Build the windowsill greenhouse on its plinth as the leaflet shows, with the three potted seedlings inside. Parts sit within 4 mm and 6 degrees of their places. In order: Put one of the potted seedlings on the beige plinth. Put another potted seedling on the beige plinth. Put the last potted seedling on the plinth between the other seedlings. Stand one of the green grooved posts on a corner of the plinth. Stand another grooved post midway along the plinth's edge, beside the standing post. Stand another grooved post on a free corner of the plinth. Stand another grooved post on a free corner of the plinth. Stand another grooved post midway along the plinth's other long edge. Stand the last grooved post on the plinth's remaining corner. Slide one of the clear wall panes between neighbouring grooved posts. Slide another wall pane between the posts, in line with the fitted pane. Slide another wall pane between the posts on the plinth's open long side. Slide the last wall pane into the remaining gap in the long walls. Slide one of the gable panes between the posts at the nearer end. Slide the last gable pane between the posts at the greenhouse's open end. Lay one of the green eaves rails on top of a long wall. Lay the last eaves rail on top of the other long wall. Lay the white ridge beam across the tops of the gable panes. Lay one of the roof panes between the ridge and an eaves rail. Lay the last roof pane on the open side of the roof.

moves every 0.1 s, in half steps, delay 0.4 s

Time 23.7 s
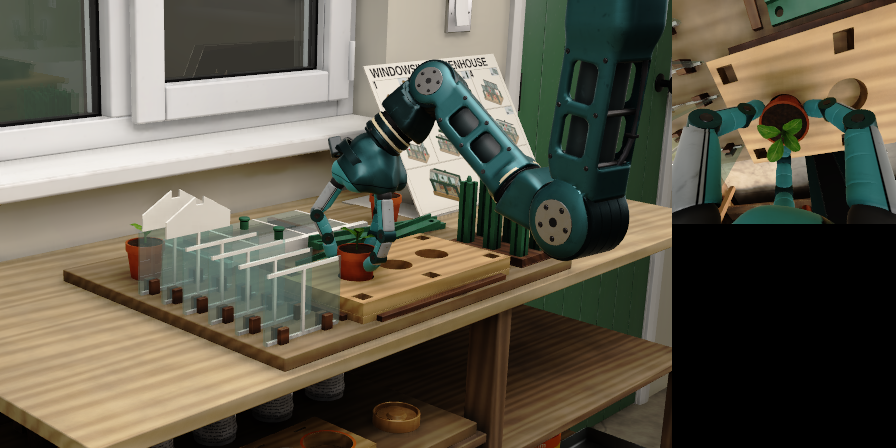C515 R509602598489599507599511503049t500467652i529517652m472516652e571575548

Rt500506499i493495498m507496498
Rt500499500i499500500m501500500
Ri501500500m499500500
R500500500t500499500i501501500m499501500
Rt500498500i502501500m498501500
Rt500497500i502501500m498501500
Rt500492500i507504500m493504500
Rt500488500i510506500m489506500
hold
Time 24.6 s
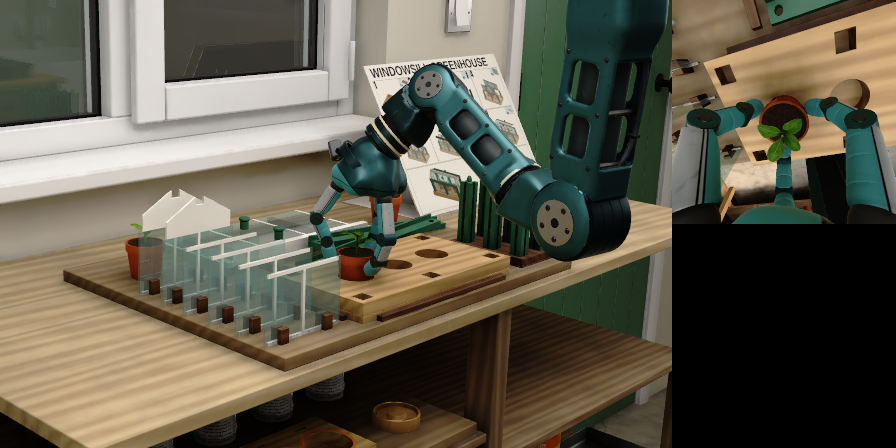C515 R509602598488599507599511503054t500465653i531518653m470518653e571575547

hold
hold
hold
R502492499
R503476497
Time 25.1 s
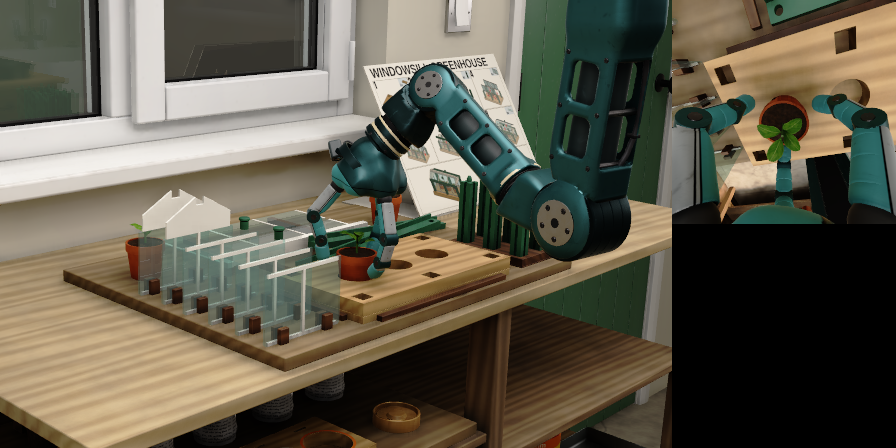C515 R509602598488599507599511503077t500453653i540523653m460523653e571575547

R504464499
R506460498
R505456503500504500500
R507446515501508502500
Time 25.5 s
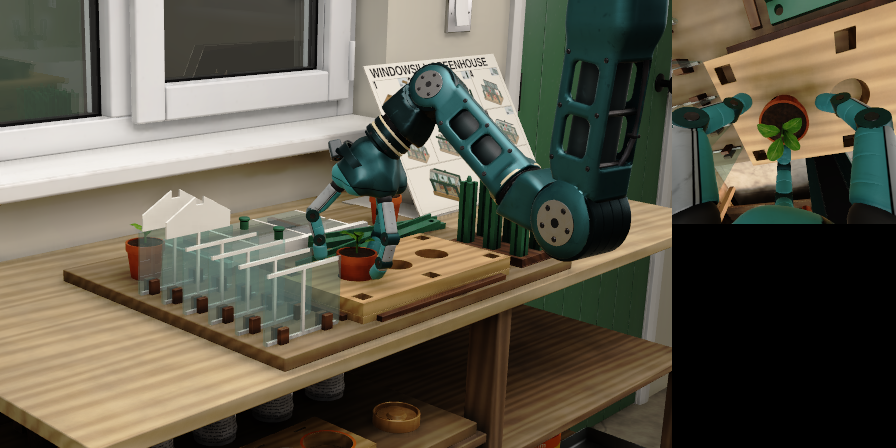C515 R510601597489599507599511503079t500452653i541524653m458524653e571575548

R508446540501514502500
R511458572500522503500
R511474595500526503500
R512488605503528503500
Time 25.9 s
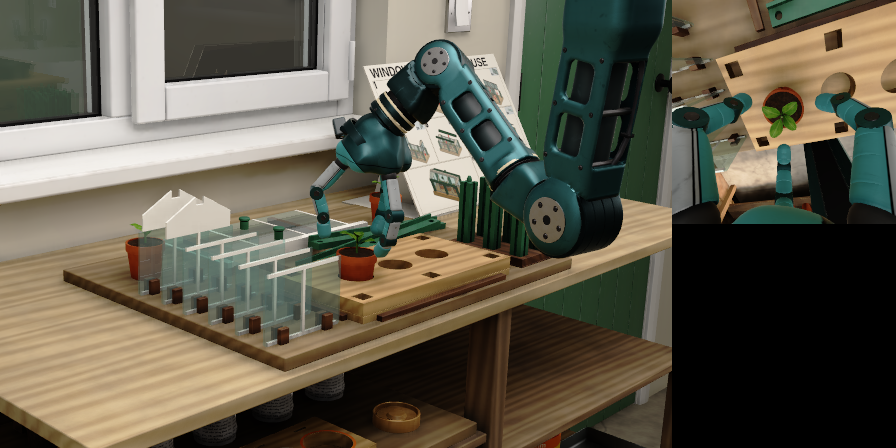C515 R511593597488599507599512502079t500452653i541524653m458524653e569574550

R512496605503530503500
R515500602500532503500
R515500602500534503500
R515502602501536502500
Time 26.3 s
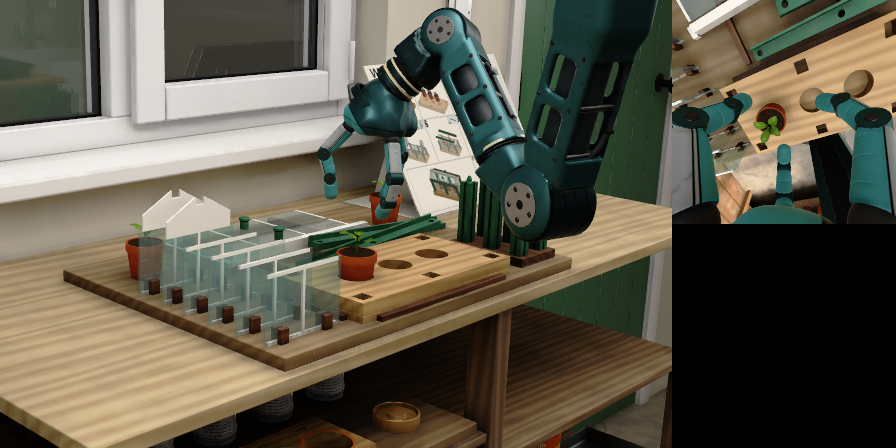C515 R513584611487599510598514488079t500452653i541524653m458524653e564572561

R516502604500536503500
R516502604500536503500
R516500604498536501500
R516500604498534501500
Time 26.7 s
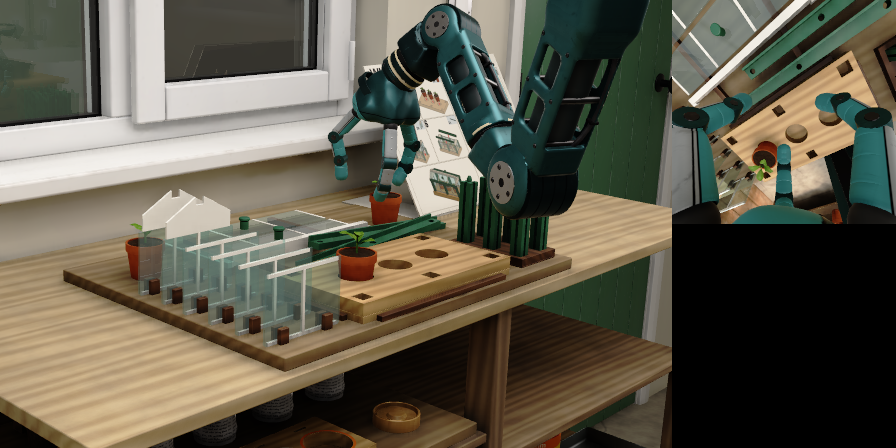C515 R516583634488598512592516465079t500452653i541524653m458524653e561569573

R516498604498534501500
R516500604497534503500
R515502602497530503500
R515506599498526501500
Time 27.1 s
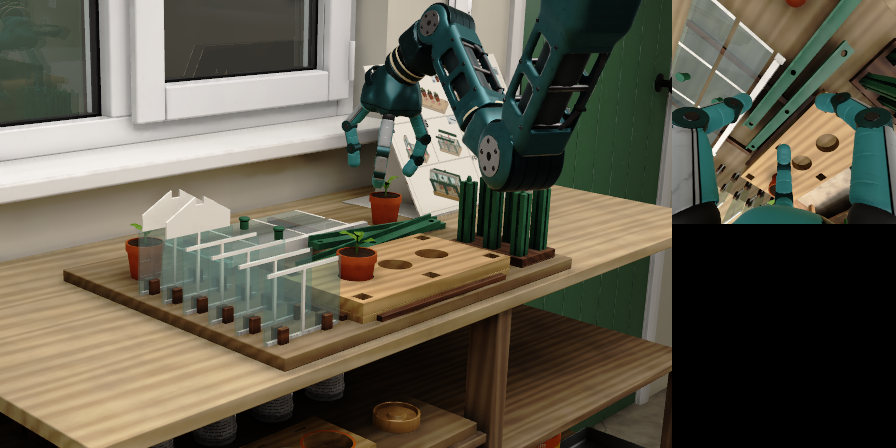C515 R519583657490599513579516441079t500452653i541524653m458524653e559562585

R511512582498522501500
R505522556500516500500
R502522530500508500500
hold
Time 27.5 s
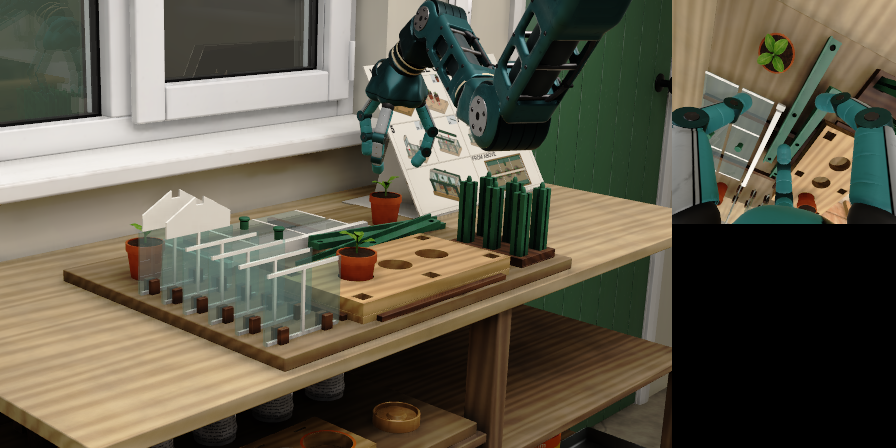C515 R523583679492599512562515423079t500452653i541524653m458524653e557552600

hold
hold
hold
R497518503
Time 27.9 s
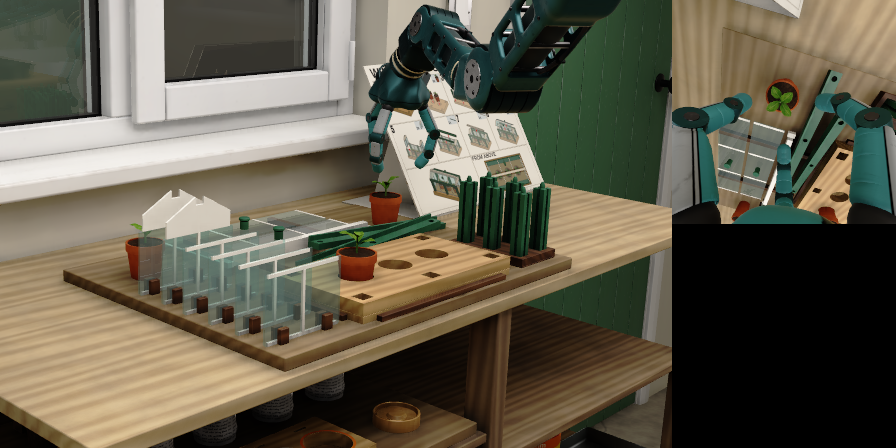C515 R525587693493599511552513416079t500452653i541524653m458524653e556542608

R495536504502502499500
R495546504
R495548504
R497546505
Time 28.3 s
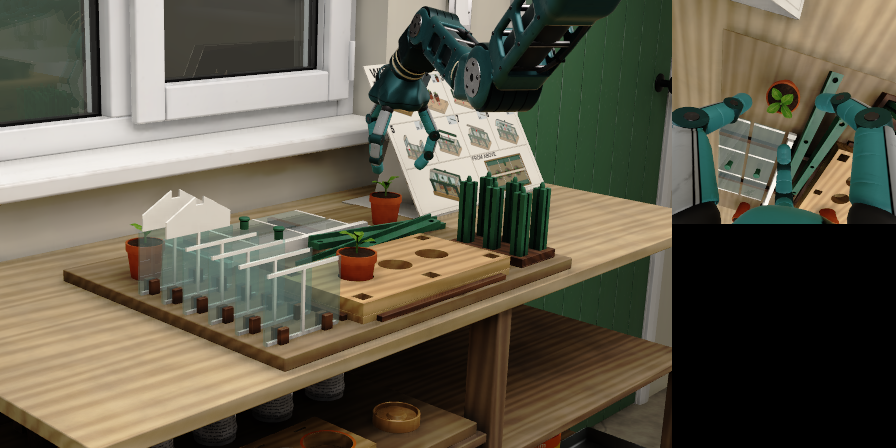C515 R525588693493599512552514416079t500452653i541524653m458524653e556542608

R497542505
R498534504
R498524501
R498512501
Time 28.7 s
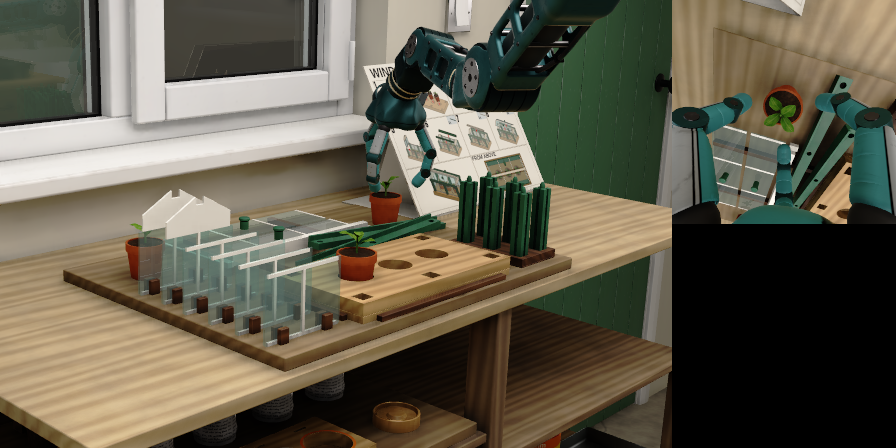C515 R524598694493599512552514415079t500452653i541524653m458524653e555542609

hold
hold
hold
Rt500503500i497499500m503499500
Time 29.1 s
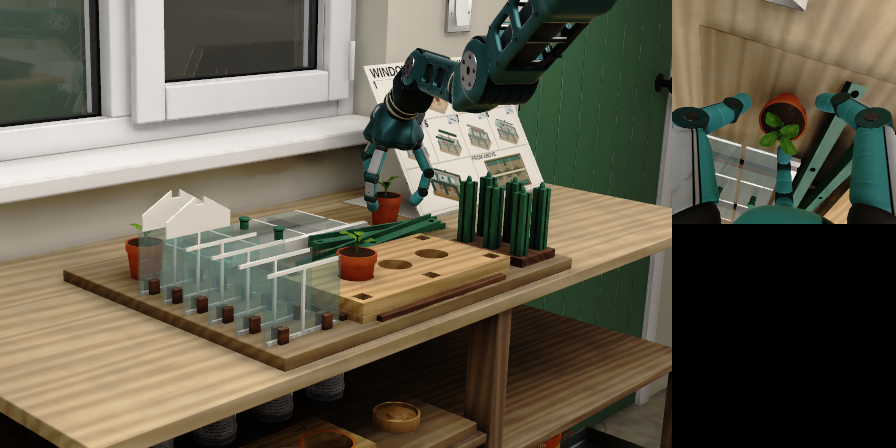C515 R524604695493599512552514415079t500452653i541524653m458524653e555540610

Rt500505500i496497500m504497500
Rt500505500
Rt500505500i495497500m505497500
Rt500505500i495497500m505497500
Rt500505500i495497500m505497500
Rt500506500i495497500m505497500
